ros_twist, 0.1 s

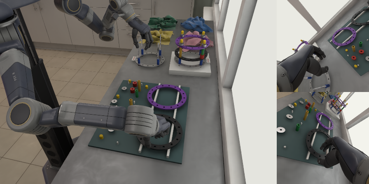R 581 -262 63, -1 0 -100, 20 98 0, 32, tips 15 23 125, 24 70 125, 7 70 125, -10 40 66, -22 39 60. L 436 215 176, 1 -1 -100, -99 15 -1, 32, tips 15 -23 124, 24 -71 125, 7 -70 126, -10 -40 66, -22 -39 59. Base. Camera 675 -721 641, -22 76 -62, 97 24 -4

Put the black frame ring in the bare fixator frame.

right_twist: {linear: {x: 0.000, y: 0.000, z: 0.000}, angular: {x: 0.00, y: 0.00, z: 0.00}}
right_gripper: {position: 0.032}
right_thumb: {thumb_x: 0.000, thumb_y: 0.000, thumb_z: 0.000}
right_index: {index_x: 0.000, index_y: 0.000, index_z: 0.000}
right_middle: {middle_x: 0.000, middle_y: 0.000, middle_z: 0.000}
right_ring: {ring_x: 0.000, ring_y: 0.000, ring_z: 0.000}
right_little: {little_x: 0.000, little_y: 0.000, little_z: 0.000}
left_twist: {linear: {x: 0.087, y: -0.191, z: -0.041}, angular: {x: 0.01, y: -0.02, z: -0.70}}
left_gripper: {position: 0.032}
left_thumb: {thumb_x: 0.000, thumb_y: 0.000, thumb_z: 0.000}
left_index: {index_x: 0.000, index_y: 0.000, index_z: 0.000}
left_middle: {middle_x: 0.000, middle_y: 0.000, middle_z: 0.000}
left_ring: {ring_x: 0.000, ring_y: 0.000, ring_z: 0.000}
left_little: {little_x: 0.000, little_y: 0.000, little_z: 0.000}
cmd_vel: {linear: {x: 0.000, y: 0.000}, angular: {z: 0.00}}
